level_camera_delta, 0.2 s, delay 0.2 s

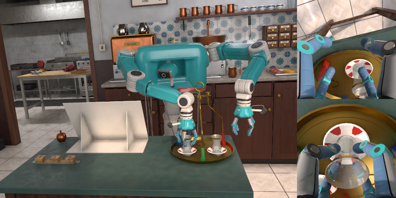R 153 514 1282, -1 100 0, 39 0 92, 31, tips 0 -22 123, 23 0 123, 0 23 123, -22 0 122. L 416 462 1254, -1 100 2, 37 2 -93, 63, tips 0 38 123, 38 0 123, 0 -38 123, -38 0 123. Base. Camera 575, -1 22 98, 100 7 0

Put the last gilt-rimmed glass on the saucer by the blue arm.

R500500500500500500505t500497500i503500500m500503500r497500500 L500500500500500500499t500500500i500500500m500500499r501500500 B500500500
